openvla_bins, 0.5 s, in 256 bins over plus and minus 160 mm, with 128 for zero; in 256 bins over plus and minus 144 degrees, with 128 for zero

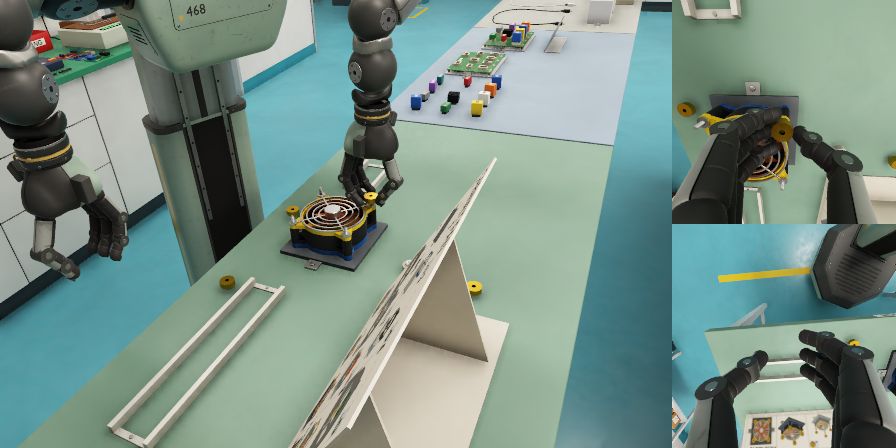R -337 45 734, 7 83 55, 46 -51 72, 36, tips 0 -28 145, 23 25 146, 0 26 146, -23 26 147. L 64 -53 978, 3 83 56, 86 27 -44, 20, tips 0 18 145, 23 -12 145, 0 -20 147, -23 -12 145. Base. Camera 573, -8 -84 -54

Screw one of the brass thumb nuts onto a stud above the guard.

128 128 128 128 128 128 72 128 128 128 128 128 128 128 128 128 128 128 128 127 128 128 131 173 157 10 128 127 127 128 128 128 128 128 128 128 129 128 128 128 128
